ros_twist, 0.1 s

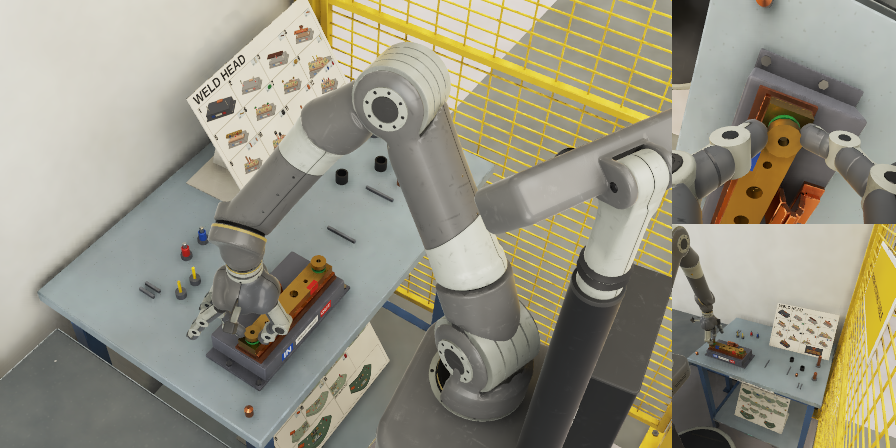R 470 -6 107, 0 0 -100, 98 18 0, 22, tips 0 -24 175, 30 100 174, 0 21 177, -30 100 174. Camera -69 748 1446, 29 -59 -75, -89 -45 0

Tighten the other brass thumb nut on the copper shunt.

twist: {linear: {x: -0.003, y: 0.001, z: 0.000}, angular: {x: 0.02, y: -0.01, z: -0.74}}
gripper: {position: 0.006}
thumb: {thumb_x: 0.000, thumb_y: 0.000, thumb_z: 0.000}
index: {index_x: 0.000, index_y: 0.000, index_z: 0.000}
middle: {middle_x: 0.000, middle_y: 0.000, middle_z: 0.000}
ring: {ring_x: 0.000, ring_y: 0.000, ring_z: 0.000}
